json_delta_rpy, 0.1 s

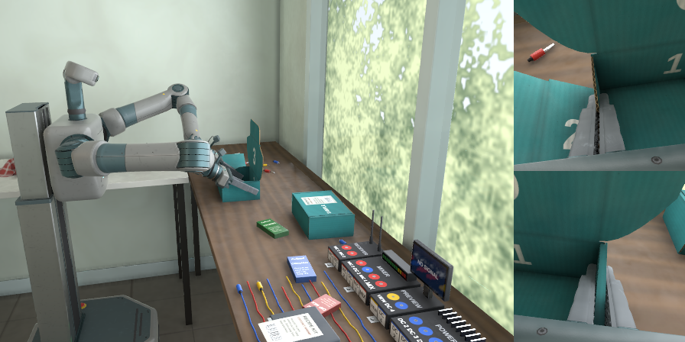R 717 -106 40, 87 -1 -50, -2 -100 -1, 10. L 696 124 32, 79 -1 -62, -1 -100 0, 2. Base. Camera 389 -1771 655, 19 94 -30, 98 -20 -1

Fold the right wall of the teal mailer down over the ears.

{"right": {"position": {"x": 1.7, "y": -3.5, "z": 1.6}, "rotation": {"roll": 0.0, "pitch": -0.8, "yaw": -0.3}, "grip": 0.07}, "left": {"grip": 0.00}}
